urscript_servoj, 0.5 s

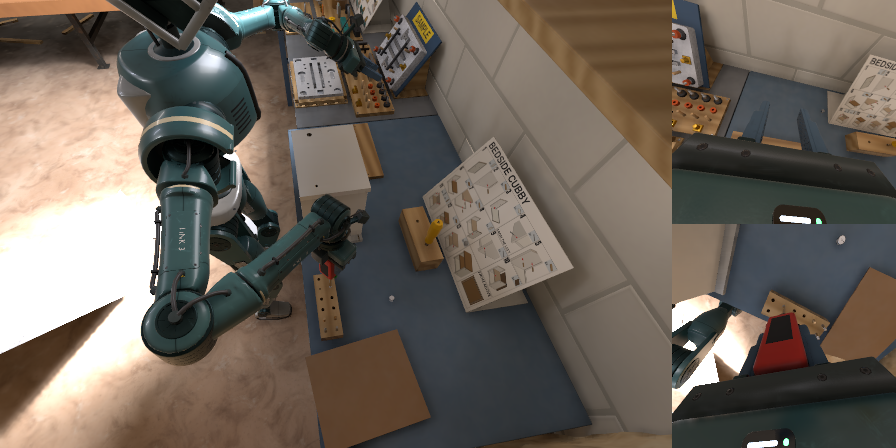R joints 78 92 -89 134 83 -83 2, 290 -356 1018, -1 -1 -100, 64 -77 0, 42. L joints 70 54 -68 129 33 -84 70, 514 195 1154, 82 1 -58, 1 -100 -1, 40. Torso joints 498. Base. Camera 247 -677 1712, 9 52 -85, 99 -16 1
servoj([1.3623, 1.6015, -1.5548, 2.3312, 1.4421, -1.4431, 0.0431]) # right
rq_move(158) # right
servoj([1.2286, 0.9380, -1.1842, 2.2600, 0.5753, -1.4653, 1.2260]) # left
rq_move(163) # left
set_torso([0.498])
set_base([0.000, 0.000, 0.0000])

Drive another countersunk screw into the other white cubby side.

servoj([1.3591, 1.6007, -1.5586, 2.3285, 1.4401, -1.4384, 0.0424]) # right
rq_move(210) # right
servoj([1.2291, 0.9364, -1.1843, 2.2590, 0.5750, -1.4660, 1.2259]) # left
set_base([0.000, 0.000, 0.0001])
